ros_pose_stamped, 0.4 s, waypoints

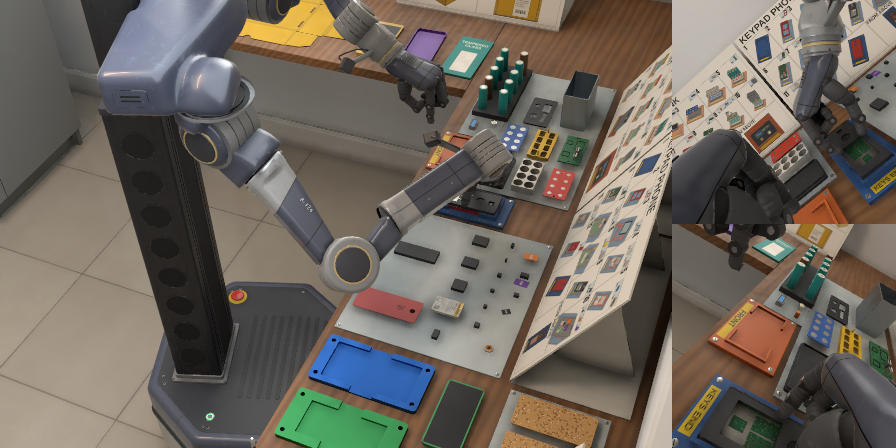R 491 -8 798, -19 8 -98, 32 95 2, 22, tips 15 19 125, 15 68 125, 7 44 64, -10 43 56, -22 42 51. L 411 115 879, 28 -14 -95, -85 42 -31, 0, tips 21 -44 81, 17 -47 124, 6 -44 74, -10 -40 66, -22 -38 59. Base. Camera 439 -1351 1992, -11 72 -69, 99 10 -6
right_pose: {position: {x: 0.4907, y: -0.0085, z: 0.7980}, orientation: {x: -0.159, y: -0.982, z: -0.025, w: 0.103}}
right_gripper: {position: 0.0222}
right_thumb: {thumb_x: 0.0149, thumb_y: 0.0191, thumb_z: 0.1245}
right_index: {index_x: 0.0146, index_y: 0.0680, index_z: 0.1254}
right_middle: {middle_x: 0.0069, middle_y: 0.0444, middle_z: 0.0637}
right_ring: {ring_x: -0.0099, ring_y: 0.0431, ring_z: 0.0565}
right_little: {little_x: -0.0219, little_y: 0.0416, little_z: 0.0511}
left_pose: {position: {x: 0.4109, y: 0.1151, z: 0.8792}, orientation: {x: -0.524, y: 0.837, z: -0.134, w: 0.083}}
left_gripper: {position: 0.0000}
left_thumb: {thumb_x: 0.0211, thumb_y: -0.0442, thumb_z: 0.0806}
left_index: {index_x: 0.0174, index_y: -0.0467, index_z: 0.1241}
left_middle: {middle_x: 0.0062, middle_y: -0.0435, middle_z: 0.0744}
left_ring: {ring_x: -0.0099, ring_y: -0.0401, ring_z: 0.0660}
left_little: {little_x: -0.0224, little_y: -0.0384, little_z: 0.0594}
base: {forward: 0.0000, left: 0.0000, turn_left: 0.000}

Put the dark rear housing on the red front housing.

right_pose: {position: {x: 0.4908, y: -0.0085, z: 0.7982}, orientation: {x: -0.159, y: -0.982, z: -0.025, w: 0.102}}
right_gripper: {position: 0.0321}
right_thumb: {thumb_x: 0.0149, thumb_y: 0.0147, thumb_z: 0.1244}
right_index: {index_x: 0.0149, index_y: 0.0789, index_z: 0.1251}
right_middle: {middle_x: 0.0060, middle_y: 0.0444, middle_z: 0.0732}
right_ring: {ring_x: -0.0099, ring_y: 0.0399, ring_z: 0.0617}
right_little: {little_x: -0.0216, little_y: 0.0392, little_z: 0.0567}
left_pose: {position: {x: 0.4110, y: 0.1152, z: 0.8790}, orientation: {x: -0.524, y: 0.837, z: -0.134, w: 0.083}}
left_thumb: {thumb_x: 0.0211, thumb_y: -0.0445, thumb_z: 0.0807}
left_index: {index_x: 0.0168, index_y: -0.0475, index_z: 0.1248}
left_middle: {middle_x: 0.0060, middle_y: -0.0434, middle_z: 0.0744}
left_ring: {ring_x: -0.0099, ring_y: -0.0402, ring_z: 0.0666}
